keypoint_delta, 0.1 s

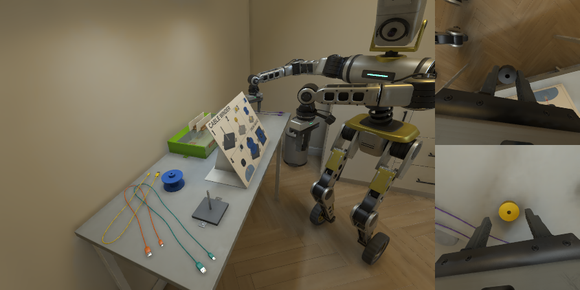R 193 526 1337, 0 100 0, -92 0 -40, 66. L 289 443 716, 0 100 0, -84 0 -55, 32. Base. Camera 575, -5 49 87, 100 10 0

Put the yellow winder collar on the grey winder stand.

R499511500499500500499500500 L500500500508500506492500495 B500500500
